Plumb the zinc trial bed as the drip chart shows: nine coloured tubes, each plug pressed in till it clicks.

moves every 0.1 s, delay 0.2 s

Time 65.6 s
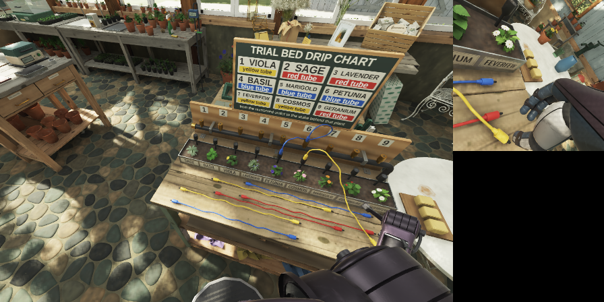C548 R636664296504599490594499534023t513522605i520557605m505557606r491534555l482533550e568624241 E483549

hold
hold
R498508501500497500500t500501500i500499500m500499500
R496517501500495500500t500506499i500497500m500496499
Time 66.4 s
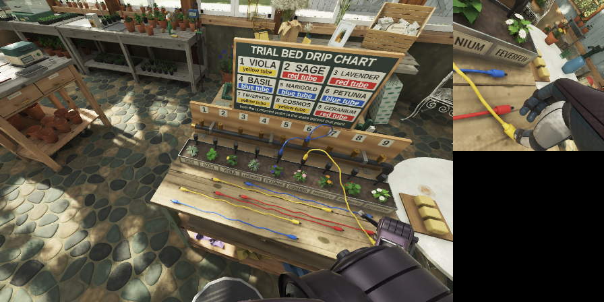C548 R636672296504599490592500540018t513525604i520555605m505555605r491534555l482533550e568624240 E483549

R499512499m500501500r500500501
R499509499
R499505500
hold
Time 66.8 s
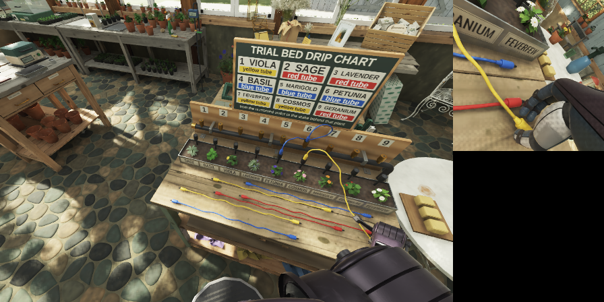C548 R636679295504599490591500542018t513524604i520554605m506555605r492534556l482533550e567624241 E483549

hold
Rt500504500i500495500m500496500
hold
Rt500504500i500494500m500496500
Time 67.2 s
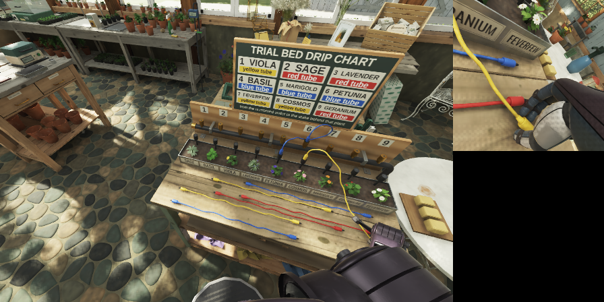C548 R636680295504599490591500542018t513524604i520554605m505555605r492534556l482533550e567624241 E483549

Rt500504500i500494500m500495500
Rt500499500i500494500m500501500
Rt500504499i499498499m500499499
Rt501511497i498497498m500496498r500500498l500501499
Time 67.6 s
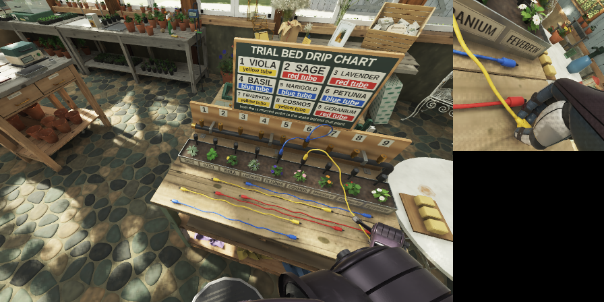C548 R636680296504599490591500542010t513527605i521548606m505550606r492534556l482533550e567624241 E483549

Rt502518494i498494497m500493497l500500498
Ri498492497r500500497
Ri499491496m499492497l501500498
Rr500500498l501500498
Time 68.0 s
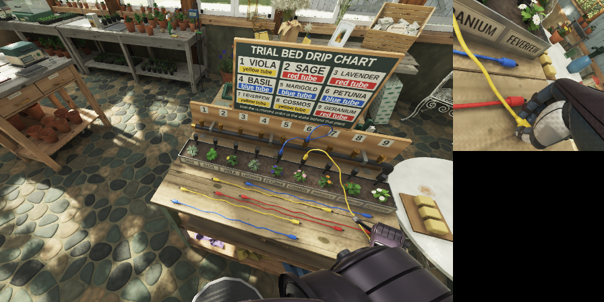C548 R636680296504599490591500542008t513529604i520548606m506550605r492534554l482533549e567624241 E483549

Rr500500498
Ri498492497r500500498l500500498
Rt501513496i498493498m500494498r500500498l500500498
R499495500t501511496i498494498m500495498r500500498
R499488500502500500500r500500498l500501498
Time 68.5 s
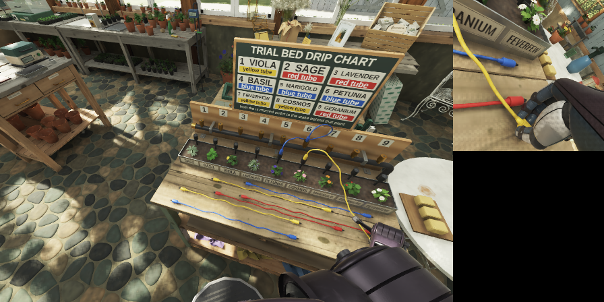C548 R636680296504599490591500542007t513529604i521547605m505550605r492534551l483533546e567624241 E483549

R499478499505499502500m500494498r500501498
R499471499509499504500
R500468498512499506500
R500469498515500507500
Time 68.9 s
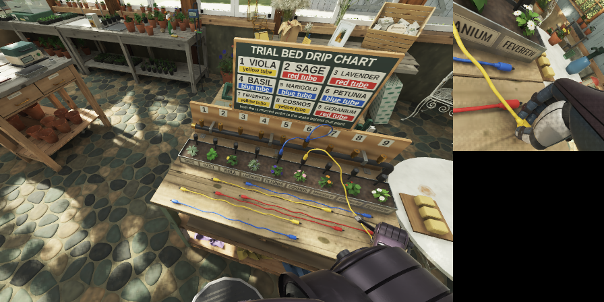C548 R636676295503600493591500542008t512528604i520547605m505550605r492534549l482534544e567624239 E483549

R500471498516500508500t502514496i499493498m499494497r499501499l500501499
R500474499515499507500t502515495i498492497m499493497
R500480499512499506500t502516495i498491497
R499486499510499504500t501512497i499493498m500494498r500501499
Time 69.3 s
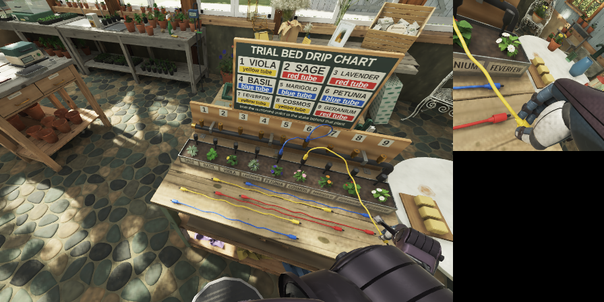C548 R636664295494599512591500542008t512528604i520547605m506550605r492535548l482534543e569622233 E483549

R499491500507500503500
R499495500
Rt501513496i498492497m499493497
hold
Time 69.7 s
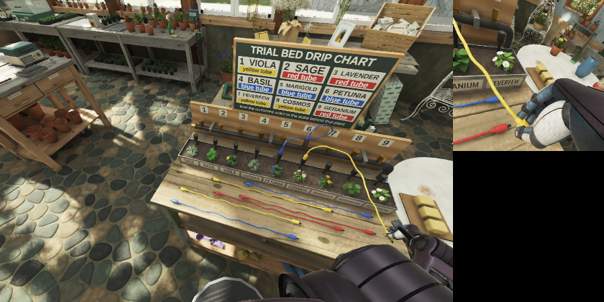C548 R636658295488596525590500543007t513528605i520547606m505550606r491536547l482535543e570620229 E483549

hold
B502496500
B506486500
B512473500
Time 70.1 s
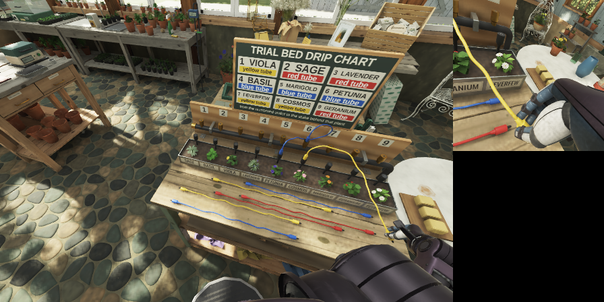C548 R636657295487596527590500543007t512528605i521547606m505549606r491536547l482535542e570620229 E483549

B516463500
B518460500
B515465500
B510478500
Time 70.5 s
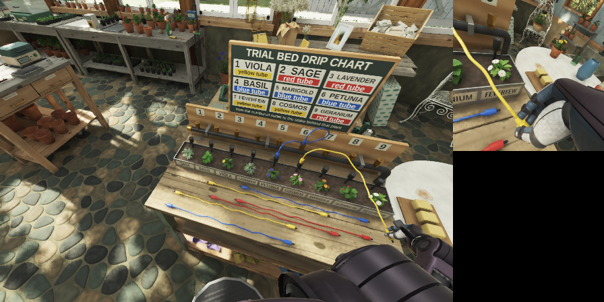C548 R637656296488595527590500543007t512528605i520547606m505549606r491536547l482535542e574620232 E483549

R494496496
hold
hold
hold
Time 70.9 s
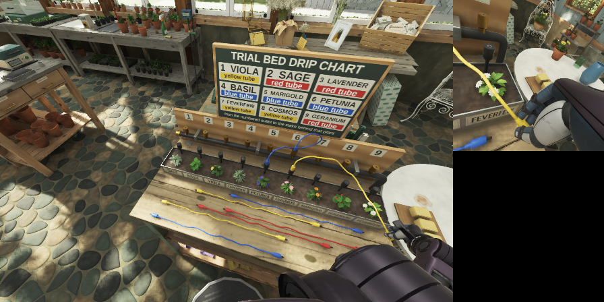C549 R635658295487596526590501543007t512528605i520547606m505549606r491536547l482535542e567620227 E483549

hold
hold
hold
hold
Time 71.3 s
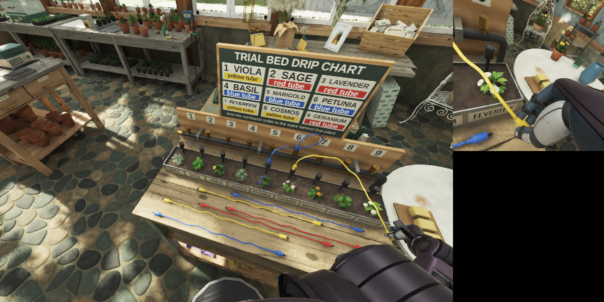C548 R636657295487596527590500543007t512528605i520547606m505549606r491536547l482535542e570620229 E483549

hold
hold
hold
hold
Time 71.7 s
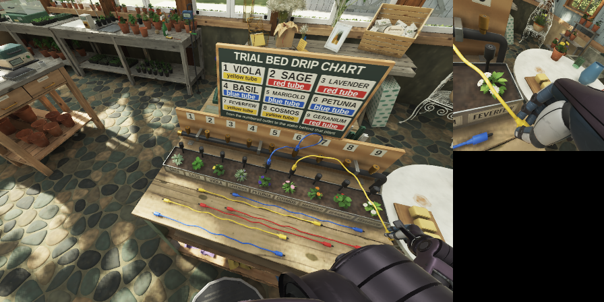C548 R636657295487596527590500543007t512528605i520547606m505549606r491536547l482535542e570620229 E483549

hold
R496497501502500501500
R495494501504500502500
R494491502506500502500
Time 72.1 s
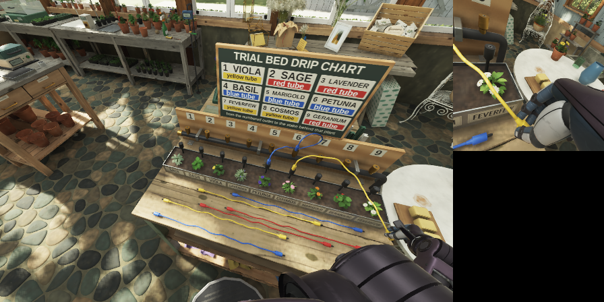C548 R636657295487596527590500543007t512528605i520547606m505549606r491536547l482535542e570620229 E483549

R492489502507500503500
R489484504511499505500
R486480507515499508500
R486478510518499509500
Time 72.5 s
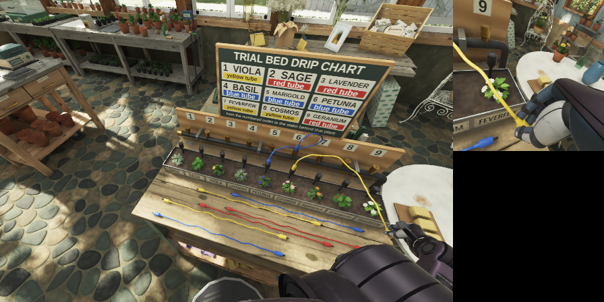C548 R634654296484593533590500543007t512528605i520547606m505549606r491536547l482535542e569621227 E483549

R487478513519499509500t502515495i498492497m500492497
R489478516519499508500t501514495m500493497
R490479520518499509500
R493481524518499509500t501514496
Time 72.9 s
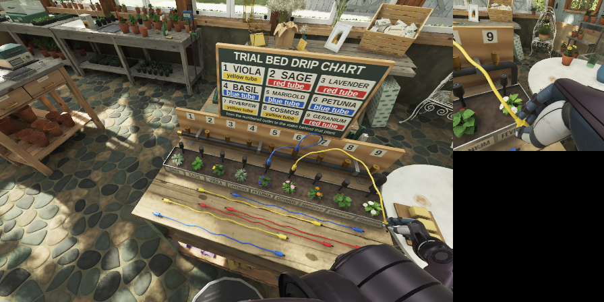C548 R629645300474581553590500544007t512528605i520547606m505549606r491536547l482535542e567621226 E483549

R496482529519499509500
R499484535519500509500
R502486541518500509500
R505488548518499508500
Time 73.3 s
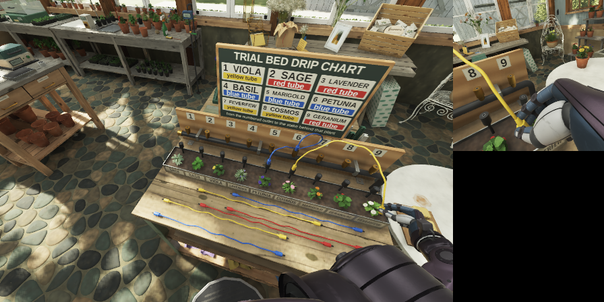C548 R626637310464561571589499545007t512528605i520546606m505549606r491536547l482535542e566623231 E483549

R506491554517499508500
R506494557515500507500t502516495i498491497m500492497
R504497557512500506500t502518494m499491496
R501501554509500504500t502519493i497490496
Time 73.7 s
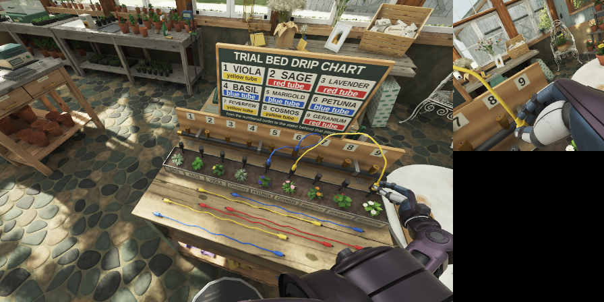C548 R628631328457537583589499546007t512528605i520546606m505549606r491536547l482535542e569623246 E483549

R497505551506500502500t502520493m499490496
R495508546503501501500
R493510538501501500500
R494511526500500500500
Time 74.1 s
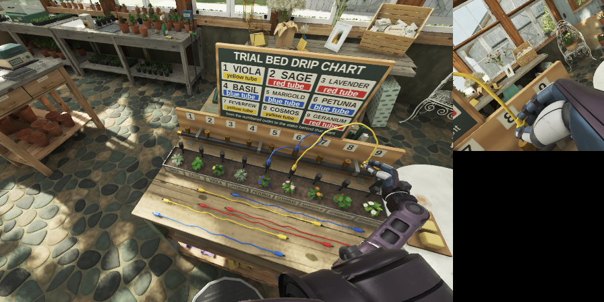C548 R629631350455522587589498546007t512528605i519546606m505549606r491536547l482535542e572620265 E483549

R496511514500500500500
R498507505
R499503501t502517494m500492496
Rt502515495i499492497m500493496
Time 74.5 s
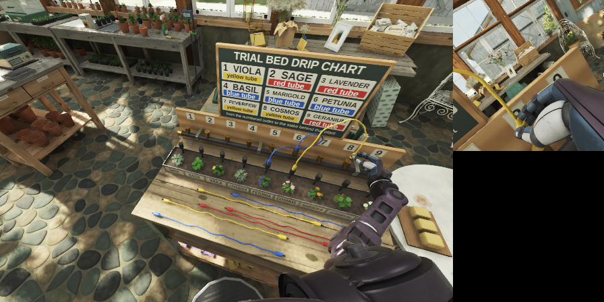C548 R627636362455520587589498546007t512528605i519546606m505548606r491536547l482535542e573616275 E483549

hold
hold
Rm499493497
hold
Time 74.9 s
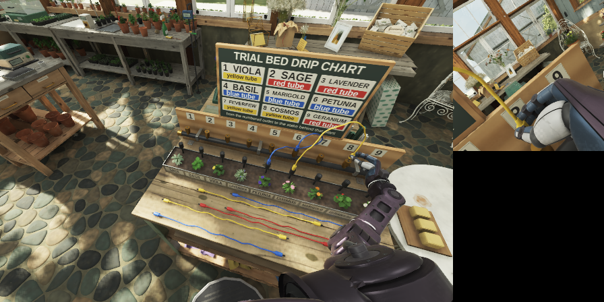C548 R627637362455520587589498546007t512528605i520546606m506549606r491536547l482535542e573615275 E483549

R498498499
hold
hold
hold
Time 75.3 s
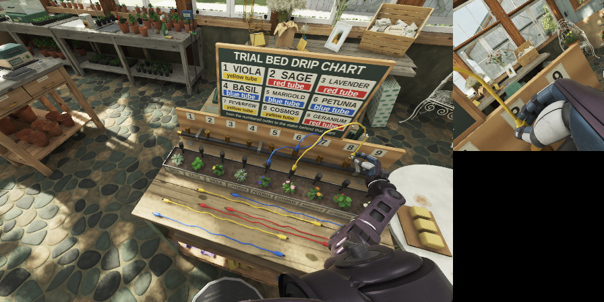C548 R627636362455520587589498546007t512528605i520546606m505549606r491536547l482535542e573615275 E483549

hold
hold
R499496499
R499492499
R498490499
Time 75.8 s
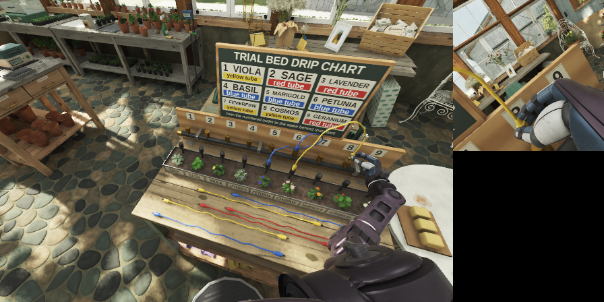C548 R627636362455520587589498546007t512528605i520546606m505549606r491536547l482535542e573616275 E483549

R498491500
R499494500
hold
hold
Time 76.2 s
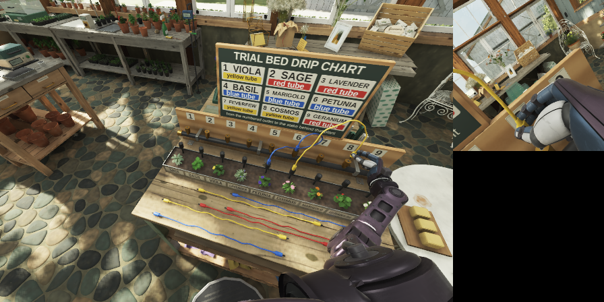C548 R627633362455521587589498546007t512528605i520546606m505549606r491536547l482535542e573616274 E483549

hold
R498499499
hold
R501496492
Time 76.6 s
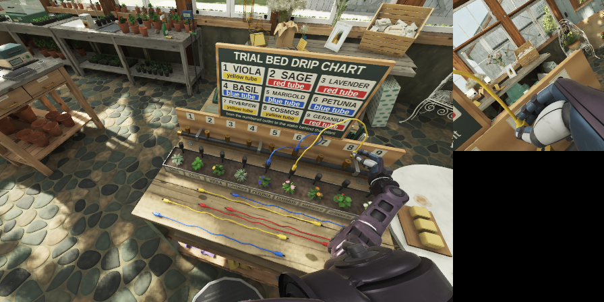C548 R627633362455520587589498546007t512528605i520546606m505549606r491536547l482535542e573616274 E483549

R505493484
R505490473499500500500
R503488464498500499500
R497488455497500498500t502516495m500492497e493513465
